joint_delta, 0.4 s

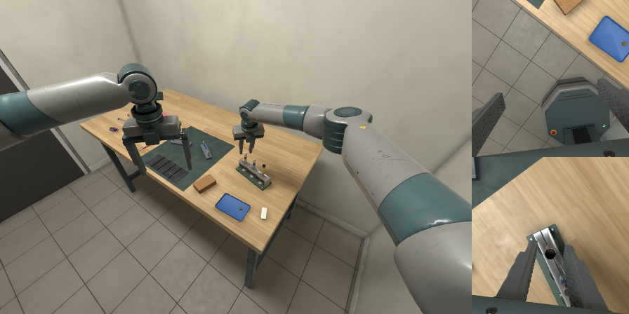R joints 84 19 -101 56 -98 64 -139, 833 -175 138, 26 0 -97, 0 -100 0, 36. L joints 93 32 -84 105 94 -96 73, 582 130 322, 0 0 -100, 0 -100 0, 128. Torso joints 809. Camera 140 -13 741, 73 -12 -67, -16 -99 0

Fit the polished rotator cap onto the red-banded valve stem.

R559527511565518556523500 L499500500500499500500500
